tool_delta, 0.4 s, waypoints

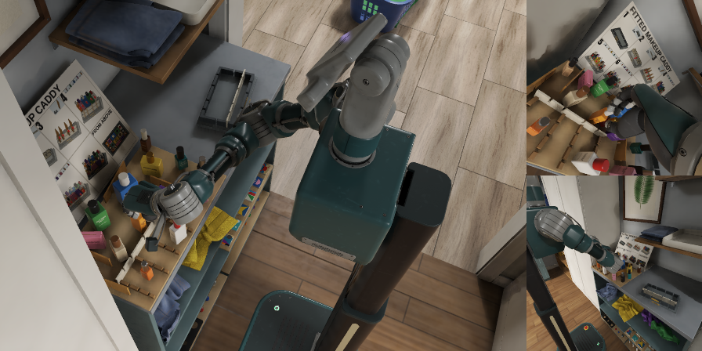R -221 1184 633, -5 98 20, -92 -12 38, 16, tips 15 31 125, 24 62 126, 6 62 125, -10 40 66, -21 39 59. Base. Camera 1321, 5 84 54, 100 -6 0

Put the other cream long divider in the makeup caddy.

R539495543500499501501t500501500i500500500m500501500r500500500l501500499 B500501500
